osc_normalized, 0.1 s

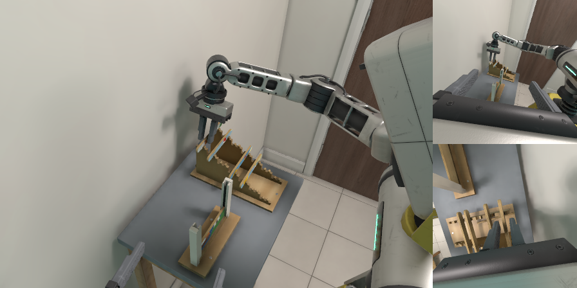R 545 -278 998, 3 27 -96, 99 -11 0, 21. L 380 201 1224, 12 -97 -23, -99 -11 -8, 110. Base. Camera 259 393 1685, 25 -67 -70, -92 -38 3

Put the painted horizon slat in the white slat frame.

[0.000, 0.000, 0.000, 0.000, 0.000, 0.000, 1.00, 0.000, 0.000, 0.000, 0.000, 0.000, 0.000, -1.00, 0.000, 0.000, 0.000]
